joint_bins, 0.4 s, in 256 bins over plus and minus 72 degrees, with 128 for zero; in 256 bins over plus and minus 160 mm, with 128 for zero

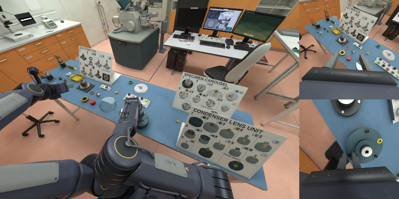R joints -85 80 -61 92 57 62 139, 363 133 70, 0 0 -100, 76 -65 0, 17. L joints -8 -13 -44 111 -2 15 151, 413 525 331, 77 28 -58, 35 -94 0, 66. Torso joints 569. Base. Camera 47 11 728, 63 7 -77, 11 -99 0

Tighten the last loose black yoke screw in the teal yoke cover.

134 119 140 127 114 119 62 40 128 128 128 128 128 128 128 153 127 128 128 128
